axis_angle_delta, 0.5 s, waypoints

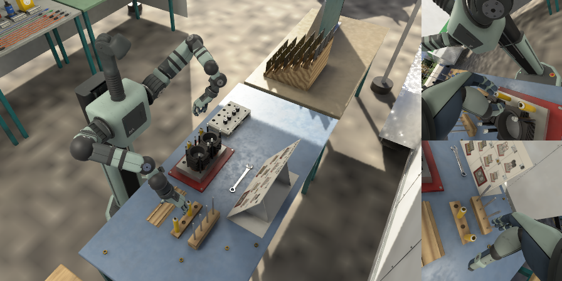R 516 -224 232, -31 -9 -95, 86 40 -32, 81, tips 13 -11 103, 17 89 104, 3 89 105, -10 90 102. L 323 261 283, -2 0 -100, 50 87 -1, 28, tips 13 -19 104, 19 -60 106, 5 -60 105, -8 -34 55. Base. Camera 1061 -746 1428, -38 56 -74, 84 55 -1

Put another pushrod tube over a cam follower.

right position: -0.1 -0.2 -5.6; rotation: 0.30 -0.59 0.75 20.6; thumb: 0.0 0.1 0.1; index: 0.0 0.0 -0.1; middle: 0.0 -0.1 0.1; ring: 0.0 -0.1 0.0
left position: 0.0 0.0 0.0; thumb: 0.0 0.0 0.0; index: 0.0 0.0 0.0; middle: 0.0 0.0 0.0; ring: 0.0 0.0 0.0
base: 0.0 0.0 0.0
